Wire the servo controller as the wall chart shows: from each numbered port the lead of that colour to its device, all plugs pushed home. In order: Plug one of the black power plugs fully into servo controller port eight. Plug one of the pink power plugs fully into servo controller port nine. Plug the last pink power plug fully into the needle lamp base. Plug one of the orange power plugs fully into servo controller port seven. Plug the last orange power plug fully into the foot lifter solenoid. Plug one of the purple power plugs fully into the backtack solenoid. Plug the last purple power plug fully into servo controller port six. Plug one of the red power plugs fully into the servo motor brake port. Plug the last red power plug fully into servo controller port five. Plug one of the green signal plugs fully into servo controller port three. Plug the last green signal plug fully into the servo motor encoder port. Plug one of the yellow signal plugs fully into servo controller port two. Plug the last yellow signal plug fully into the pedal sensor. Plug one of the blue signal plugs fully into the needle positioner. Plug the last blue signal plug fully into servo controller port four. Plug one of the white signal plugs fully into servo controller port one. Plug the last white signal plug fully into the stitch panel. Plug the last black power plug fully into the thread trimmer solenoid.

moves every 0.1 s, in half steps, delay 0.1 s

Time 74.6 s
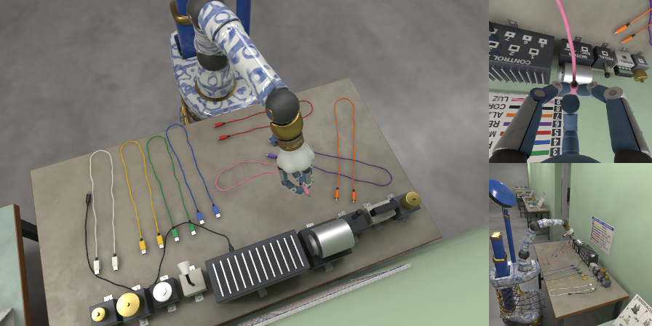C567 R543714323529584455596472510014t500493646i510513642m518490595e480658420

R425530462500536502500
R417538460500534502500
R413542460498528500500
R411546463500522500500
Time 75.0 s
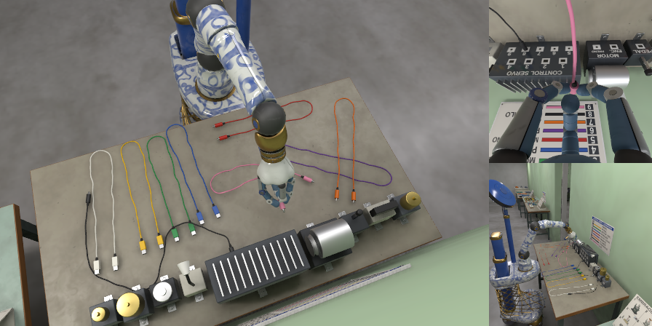C567 R529719316518585450595472487014t500493646i510513642m518490595e479659419

R413546464500516502500
R411550467500510502500
R412550473500502500500
R410550477500494500500
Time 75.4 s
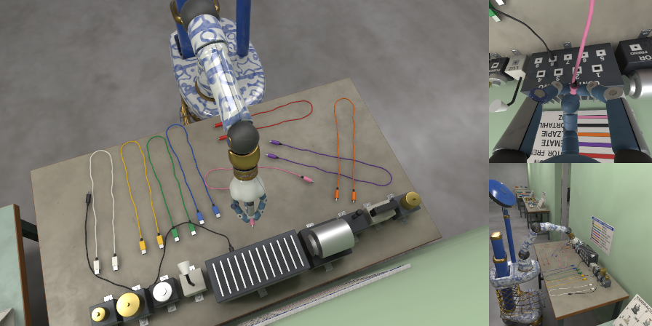C567 R508730307510585448592473473014t500493646i510513642m518490595e475661416

R410552481500486500500
R409552487500478500500e428522481
R415546492500472500500e421526484
R440530497498476500500e439520491
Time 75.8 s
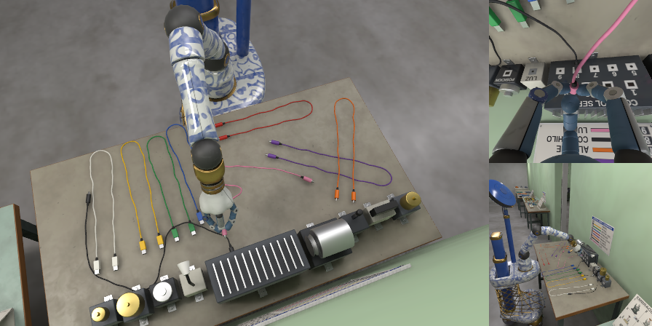C567 R489741303515585449594473482014t500493646i510513642m518490595e464664412

R470516500498486500500e466512497
R490506501500494500500
hold
hold
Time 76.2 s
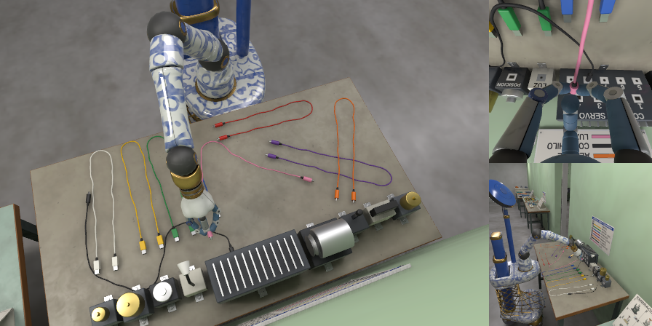C567 R480746302521584450596472494014t500493646i510513642m518490595e455667410

hold
hold
hold
R503518492
R507538481
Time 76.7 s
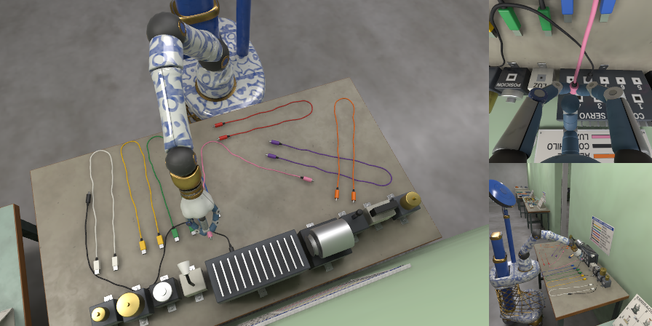C567 R480746302521584451596472493014t500493646i510513642m518490595e455667410

R510552473
R512554473
R512548471
R512536469498502500500
